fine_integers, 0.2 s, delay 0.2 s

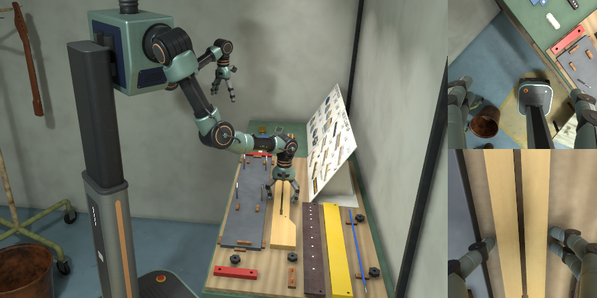R 477 -357 33, 0 0 -100, 69 -73 0, 73, tips 0 -46 145, 12 45 147, -12 45 147. L 594 181 304, 0 0 -100, 0 -100 0, 126, tips 0 75 145, 12 -74 147, -12 -74 147. Base. Camera -605 -1371 936, 55 72 -42, 79 -61 0
47659,-35727,3346,-29162,-11629,-26,7341,0,-4600,14533,1151,4452,14658,-1152,4452,14658,59400,18144,30433,-31412,29,-2,12610,0,7515,14544,1151,-7409,14653,-1152,-7409,14653,0,0,0

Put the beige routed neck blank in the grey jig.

47632,-35767,3375,-29174,-11627,-34,6317,0,-4100,14533,1151,4002,14658,-1151,4001,14658,59376,18133,30436,-31414,29,18,12610,0,7516,14543,1152,-7410,14652,-1152,-7410,14652,10,3,6
